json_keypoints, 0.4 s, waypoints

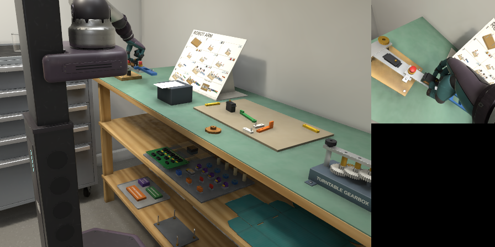R 461 549 951, -6 4 -100, 99 11 -6, 7, tips 18 31 107, 18 62 108, 7 45 63, -10 43 56, -22 42 51. Base. Camera -302 -1082 1301, 52 77 -36, 84 -55 4
{"arm": {"points": [468.5, 543.8, 1070.9, 447.2, 547.6, 952.1, 474.4, 550.7, 950.5], "thumb": [18.0, 31.0, 106.7], "index": [17.8, 61.6, 108.1], "middle": [6.7, 45.3, 62.6], "ring": [-9.9, 43.0, 56.0], "little": [-21.7, 41.7, 50.7]}, "base": [0.0, 0.0, 0.000]}

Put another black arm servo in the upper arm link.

{"arm": {"points": [466.8, 543.6, 1065.6, 451.0, 548.3, 946.3, 470.9, 550.1, 945.4], "thumb": [17.4, 37.9, 102.8], "index": [19.0, 52.7, 103.4], "middle": [6.7, 44.5, 63.2], "ring": [-10.0, 43.2, 56.0], "little": [-21.3, 41.7, 50.6]}, "base": [0.0, 0.1, 0.000]}
